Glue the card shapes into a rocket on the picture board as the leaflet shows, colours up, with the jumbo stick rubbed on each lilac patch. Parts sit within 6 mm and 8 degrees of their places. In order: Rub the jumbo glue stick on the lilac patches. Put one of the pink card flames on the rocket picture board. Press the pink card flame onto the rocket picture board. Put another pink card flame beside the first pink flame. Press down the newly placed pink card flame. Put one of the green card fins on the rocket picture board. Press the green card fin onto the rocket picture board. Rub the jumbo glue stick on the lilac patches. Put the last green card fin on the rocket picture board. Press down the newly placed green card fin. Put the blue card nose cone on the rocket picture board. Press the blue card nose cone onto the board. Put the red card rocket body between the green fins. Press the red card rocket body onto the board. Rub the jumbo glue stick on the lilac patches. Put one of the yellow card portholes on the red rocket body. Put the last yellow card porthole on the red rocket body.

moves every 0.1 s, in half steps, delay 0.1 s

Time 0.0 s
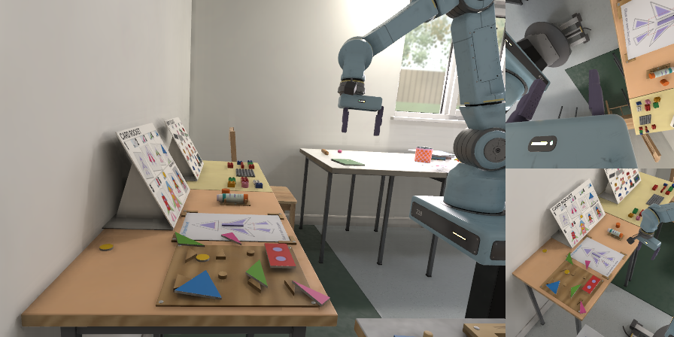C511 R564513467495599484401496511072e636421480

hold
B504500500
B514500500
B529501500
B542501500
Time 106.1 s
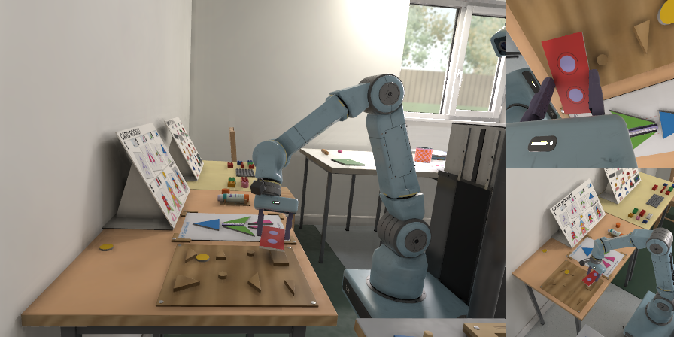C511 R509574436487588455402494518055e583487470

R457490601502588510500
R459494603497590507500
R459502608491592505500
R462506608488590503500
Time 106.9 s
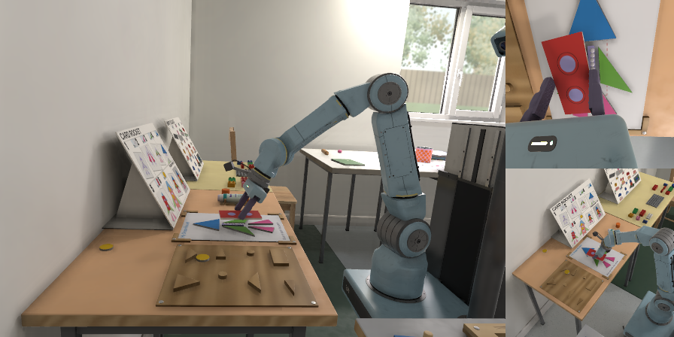C511 R493575479449586493484499599055e587486472

R492518527500512497500
hold
hold
hold
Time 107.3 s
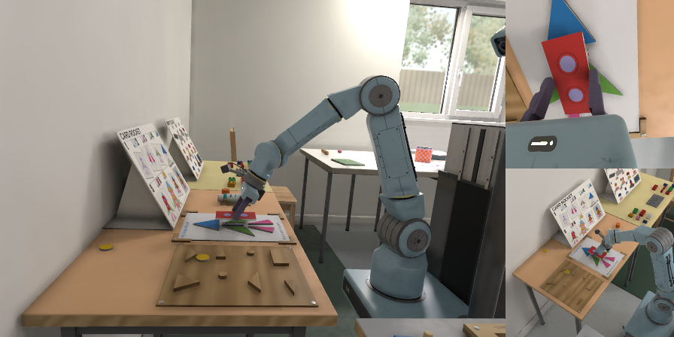C511 R491578484450587497493500600055e582487471

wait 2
R498508499499500502500
R498516499
R499518502499500502500
R500516500497500503500
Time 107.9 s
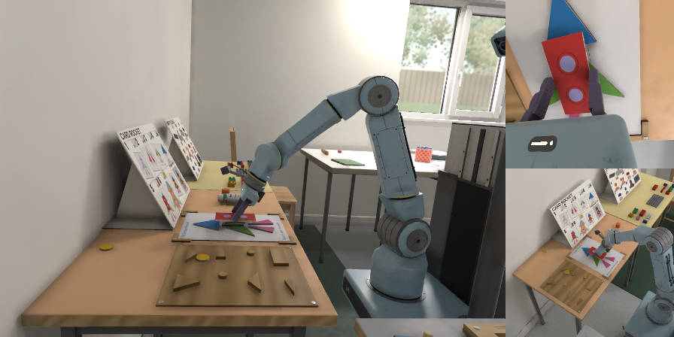C511 R491579484450586496493500600055e581488471

R500516500
R498514499
R498508499
R500504500
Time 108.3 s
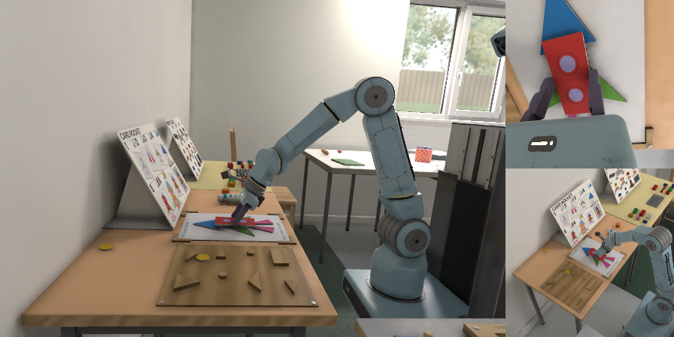C511 R491583484449586495493501600055e579488473

hold
hold
hold
R500500500500500500510
R500500500500500500508
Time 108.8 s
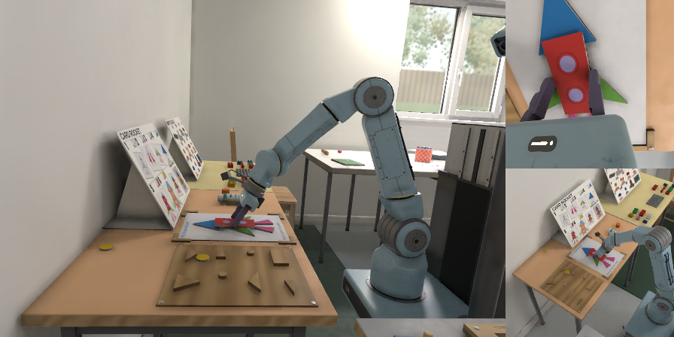C511 R491583484449586495493501600055e579488473

hold
hold
R500496500
R500488503
